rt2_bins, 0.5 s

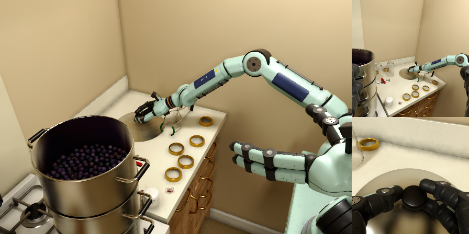R 944 -224 62, 83 22 -52, 26 -97 0, 23, tips 0 -22 175, 15 23 177, -15 23 177. L 268 336 587, 78 -60 -17, -57 -80 18, 152, tips 0 92 177, 15 -91 178, -15 -91 178. Camera 253 833 951, 34 -74 -58, -91 -42 -1

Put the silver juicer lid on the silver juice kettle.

0 139 127 138 128 123 128 247 128 131 128 128 126 128 128 124 127 128 128 128 128 128 128 0 128 128 128 128 128 128 128 128 128
